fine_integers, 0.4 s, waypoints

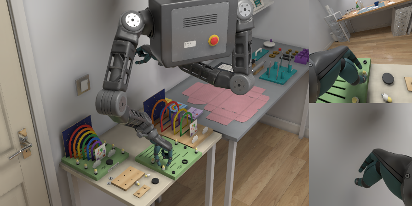R 377 131 403, 51 60 -61, 62 24 75, 11, tips 15 29 124, 15 65 126, 6 44 74, -10 40 66. L -66 158 56, -23 12 -97, 47 88 0, 12, tips 15 -28 124, 15 -66 125, 6 -44 74, -10 -40 66. Base. Camera -1454 685 1244, 82 -29 -50, -35 -94 -3
37742,13120,40313,13110,23355,12907,1083,1503,2873,12447,1532,6527,12576,619,4386,7391,-994,4024,6576,-6603,15780,5583,-7043,-27966,-908,1235,1527,-2755,12425,1547,-6623,12547,629,-4355,7394,-967,-3994,6572,0,0,0

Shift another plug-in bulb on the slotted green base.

37739,13125,40311,13109,23356,12907,1119,1490,2885,12446,1517,6511,12570,609,4393,7409,-992,4054,6499,-7063,16141,4391,-7049,-27974,-901,1228,1526,-2764,12426,1583,-6566,12547,618,-4360,7405,-968,-4032,6545,-2,9,-4
